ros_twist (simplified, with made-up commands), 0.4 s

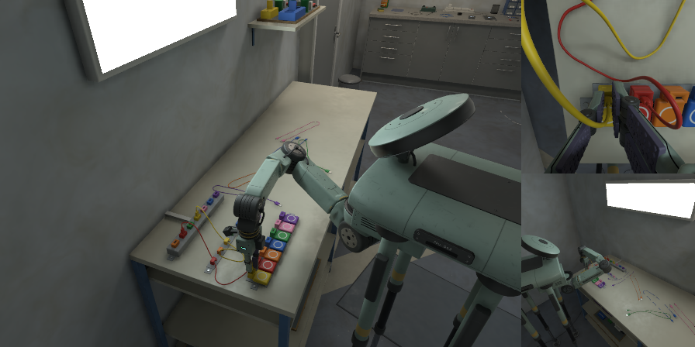R 461 279 914, 0 0 -100, 31 -95 0, 10. Base. Camera -64 833 1810, 53 -62 -57, -76 -65 -1

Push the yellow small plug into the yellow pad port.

twist: {linear: {x: 0.000, y: 0.000, z: -0.002}, angular: {x: 0.01, y: 0.00, z: 0.00}}
gripper: {position: 0.022}
cmd_vel: {linear: {x: 0.000, y: 0.000}, angular: {z: 0.000}}
